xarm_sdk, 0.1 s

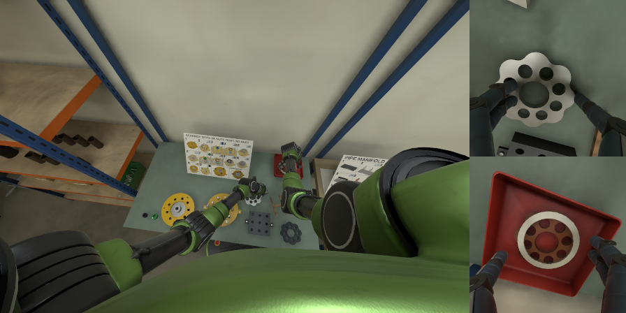R 503 -465 875, 0 0 -100, -12 99 0, 121, tips 0 -70 145, 12 68 146, -12 68 147. L 349 -196 836, 0 1 -100, -5 -100 -1, 82, tips 0 48 145, 12 -51 146, -12 -52 146. Base. Head -11 60. Camera 99 -15 1828, 49 -9 -87, -19 -98 0
right.set_servo_cartesian([503.3, -465.4, 875.0, 179.8, 0.0, -173.0])
right.set_gripper_position(814)
right.move_thumb(0.0, -69.5, 145.3)
right.move_index(11.5, 68.4, 146.2)
right.move_middle(-11.5, 68.2, 146.7)
left.set_servo_cartesian([349.2, -196.4, 835.8, -179.2, -0.2, -3.1])
left.set_gripper_position(552)
left.move_thumb(0.0, 47.5, 144.5)
left.move_index(11.5, -51.2, 146.3)
left.move_middle(-11.5, -51.7, 146.3)
base.move(0.0, 0.0, 0.0)
head.move(-10.7, 60.1)

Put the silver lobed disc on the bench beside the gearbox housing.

right.set_servo_cartesian([503.5, -465.9, 874.8, 179.8, 0.0, -173.0])
right.set_gripper_position(812)
right.move_thumb(0.0, -69.4, 145.4)
right.move_index(11.5, 68.6, 146.2)
right.move_middle(-11.5, 69.0, 146.2)
left.set_servo_cartesian([349.2, -195.6, 834.7, -178.9, -0.2, -3.1])
left.set_gripper_position(598)
left.move_thumb(0.0, 51.0, 144.5)
left.move_index(11.5, -54.5, 146.3)
left.move_middle(-11.5, -55.1, 146.4)
